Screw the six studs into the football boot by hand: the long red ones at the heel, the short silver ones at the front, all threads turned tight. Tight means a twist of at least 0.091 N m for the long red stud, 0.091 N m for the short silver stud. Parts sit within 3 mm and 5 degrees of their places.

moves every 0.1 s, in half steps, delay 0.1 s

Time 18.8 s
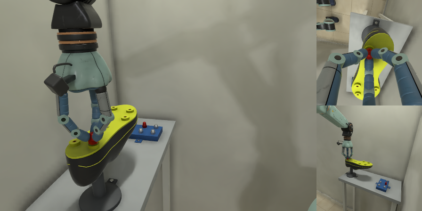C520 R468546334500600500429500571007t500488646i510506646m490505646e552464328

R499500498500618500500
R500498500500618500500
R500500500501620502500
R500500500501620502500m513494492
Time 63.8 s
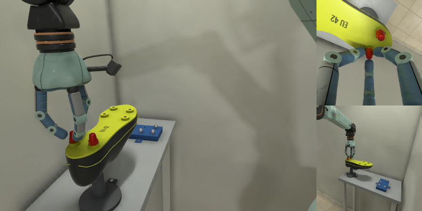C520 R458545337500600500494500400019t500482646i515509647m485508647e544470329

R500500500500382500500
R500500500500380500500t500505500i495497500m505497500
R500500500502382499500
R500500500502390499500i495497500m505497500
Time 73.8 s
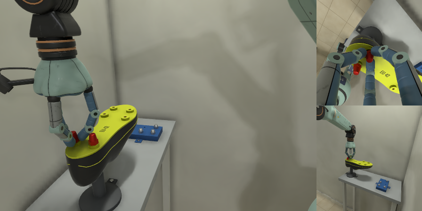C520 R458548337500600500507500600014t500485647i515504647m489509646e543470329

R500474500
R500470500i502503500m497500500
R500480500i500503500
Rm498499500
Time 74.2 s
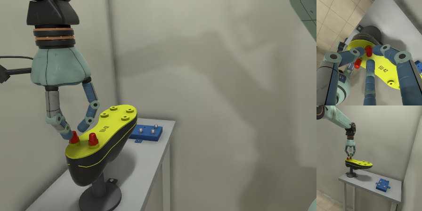C520 R458543337500600500506500600020t500482647i517507647m486510646e544470329

Rm498499500
Ri500501500
R501498502
R509490516500492500500
R517482535500484500500
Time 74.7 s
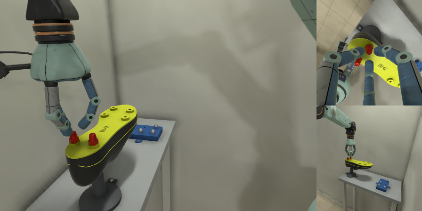C520 R458541338500600500504500600022t500482647i517509647m484509646e545469329

R528482563500468500500
R538486583500452500500
R544490597500442500500
R547494600502440499500
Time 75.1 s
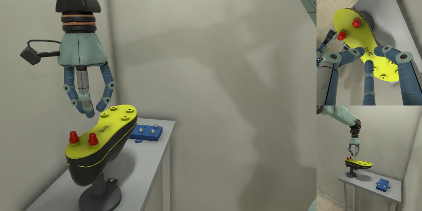C520 R466538355499600499472500596022t500482647i517509647m484509646e550466334

R548500601502438499500
R547506600502438499500
R547512600502438499500
R547518600502438499500
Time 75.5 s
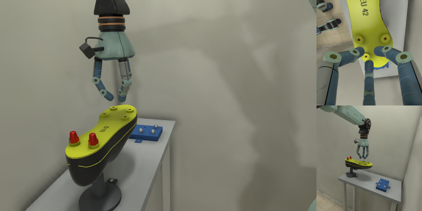C520 R476539377499600499431500573022t500482647i517509647m484509646e554464340

R546528598502438499500
R546536595502436499500
R542548591502436499500
R538560583502438499500
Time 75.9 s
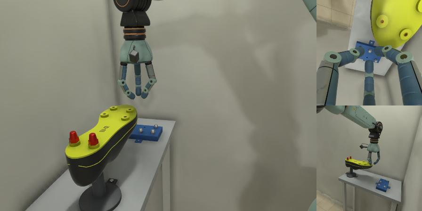C520 R486547398500600499406500533022t500482647i517509647m484509646e555466348

R532576570502438499500
R526586557503438500500
R518588540501444502500
R510584521500450500500
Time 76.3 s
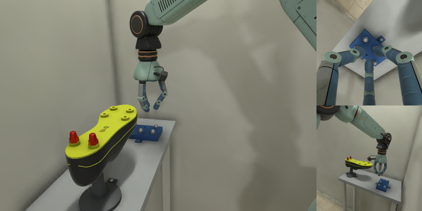C520 R492565411500600499401500488022t500482647i517509647m484509646e552471356

R505568509502466499500
R501546502503482500500
R502522499
R500506500
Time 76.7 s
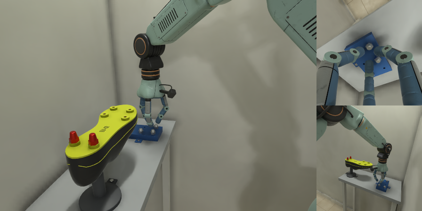C520 R493576412500600500404500472022t500482647i517509647m484509646e549474359

R500500500500500500500
hold
R500502500
R500516500
R498532501t500505500i495498500m504498501
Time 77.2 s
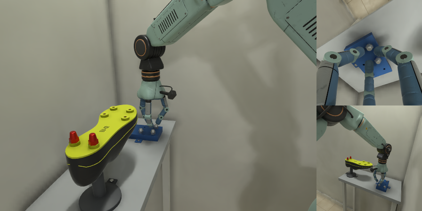C520 R493577412500600500404500471022t500482647i517509647m484509646e549475359

R497534500
R499524498t500505500i495498500m504498500
R500512500t500505500i495497500m505497500
Rt500505500i495497500m505497500
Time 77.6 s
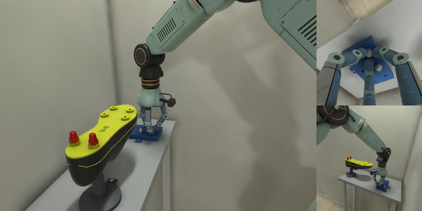C520 R492583412500600500404500472011t500487647i512507647m488507647e547477360

Rt500501500i495497500m505497500
Rt500502499i497498499m502499499
R500502500t500505497i493496496m506497496
Rt500509496i489494493m510494494
Rt500509496i489493493m511494494
R500496500t500509496m510494494
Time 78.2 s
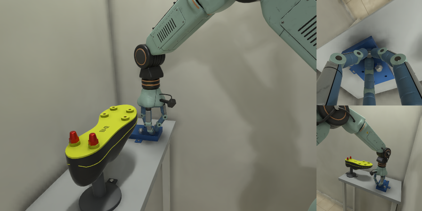C520 R492583412500600500404500472007t500489647i510506647m490506647e547477360

R500486500500498500500
R500470500500492500500t500507497i491494495m508495495
R500452497500480500500t500506497i493495495m507496496
R496428490500454500500
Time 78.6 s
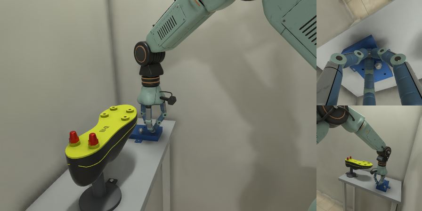C520 R492578412500600500406500467007t500489647i510506647m490505647e549474359

R494410481500428500500i493495496
R490404467500412500500i492495496
R484404451500406497500t500507496i491494495m508495495
R479412436500406497500t500508496i490493494m509494495
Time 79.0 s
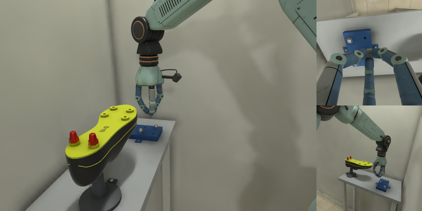C520 R491559407499600500437500422007t500489647i510506647m490506647e554468351

R475422426499406498500i489493494
R473434417499406498500
R472446410500406500500
R470458404497406500500i490493494
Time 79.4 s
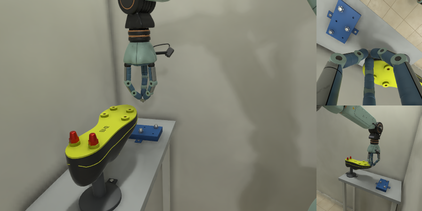C520 R486544392500600501495501400006t500489647i510506647m490506647e557464344

R470468404499408498500
R472482416500408500500
R478496432497414500500
R487510458497438500500
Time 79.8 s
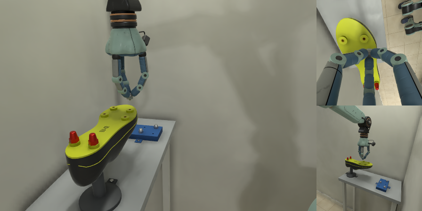C520 R479537370500600501568501427006t500489647i510506647m490505647e558461336

R494520481500466500500
R498514494500486500500
hold
R501502502498500501500
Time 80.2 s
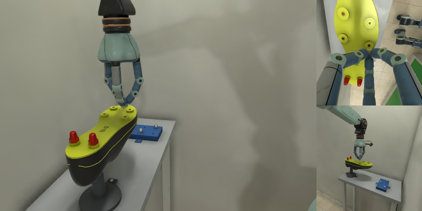C520 R478539366500600500583500444006t500489647i510506647m490505647e558461335

hold
R500500500
R500502500
R500514500
